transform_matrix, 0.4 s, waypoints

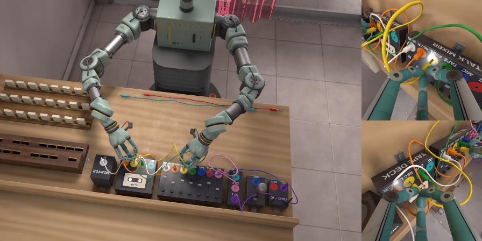R 731 -148 102, 49 55 -67, 52 43 74, 5, tips 0 -16 147, 7 2 143, -8 2 143. L 730 86 106, 43 -44 -79, -61 50 -61, 8, tips 0 19 147, 8 -1 143, -8 -1 143. Base. Camera 1314 124 1511, -49 -5 -87, -13 99 1
right matrix: -0.699 0.518 0.493 0.731 0.712 0.434 0.552 -0.148 0.072 0.737 -0.672 0.102; gripper: 0.005; thumb: 0.000 -0.016 0.147; index: 0.007 0.002 0.143; middle: -0.008 0.002 0.143
left matrix: -0.668 -0.608 0.429 0.730 -0.742 0.503 -0.444 0.086 0.054 -0.615 -0.787 0.106; gripper: 0.008; thumb: 0.000 0.019 0.147; index: 0.008 -0.001 0.143; middle: -0.008 -0.001 0.143
base: 0.000 0.000 0.000

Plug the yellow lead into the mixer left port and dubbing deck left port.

right matrix: -0.699 0.519 0.493 0.732 0.712 0.434 0.552 -0.149 0.072 0.736 -0.673 0.095; gripper: 0.000; thumb: 0.000 -0.016 0.146; index: -0.004 -0.001 0.136; middle: 0.004 0.000 0.136
left gripper: 0.000; thumb: 0.000 0.020 0.146; index: -0.002 0.000 0.138; middle: 0.002 0.000 0.138
